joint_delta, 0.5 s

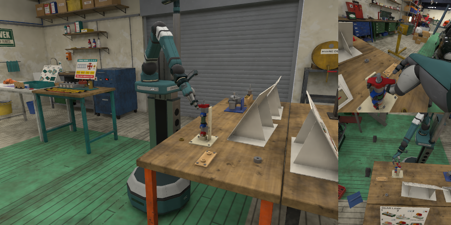R joints -60 37 102 -6 46, 360 587 204, -22 48 -85, 91 42 0, 24, tips 15 20 124, 15 74 125, 6 43 73. Torso joints 686. Base. Camera 1346 1147 471, -77 -58 -26, -60 80 -2

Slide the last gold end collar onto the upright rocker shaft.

R510537428535500501t500501500i500500500m500500501 B500500500
